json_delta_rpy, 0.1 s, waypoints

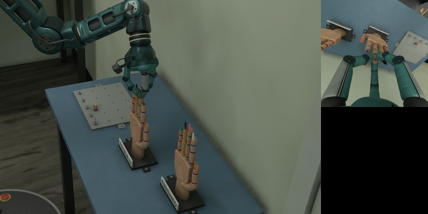R 561 50 259, 2 3 -100, -51 86 2, 8, tips 0 -11 150, 11 6 151, -11 7 151. Base. Camera 905 -1133 1088, -19 79 -58, 96 27 5

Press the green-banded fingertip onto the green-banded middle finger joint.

{"arm": {"position": {"x": -0.1, "y": 0.0, "z": -14.4}, "rotation": {"roll": -0.1, "pitch": 0.5, "yaw": -0.6}, "grip": 0.33, "thumb": {"thumb_x": 0.0, "thumb_y": 35.0, "thumb_z": -27.0}, "index": {"index_x": -44.9, "index_y": -24.0, "index_z": -50.8}, "middle": {"middle_x": 45.0, "middle_y": -25.0, "middle_z": -51.9}}, "base": {"forward": 0.3, "left": 0.0, "turn_left": 0.0}}
